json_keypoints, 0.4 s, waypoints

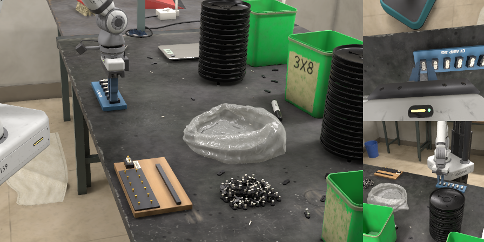R 300 316 798, 0 -1 -100, -58 81 0, 16. Camera 919 -1003 1385, -27 87 -42, 95 31 3
{"arm": {"points": [300.8, 317.0, 918.3, 310.9, 301.6, 798.4, 289.9, 330.8, 798.2]}}

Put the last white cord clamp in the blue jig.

{"arm": {"points": [300.8, 317.2, 920.4, 310.3, 302.4, 800.5, 290.3, 330.3, 800.4]}}
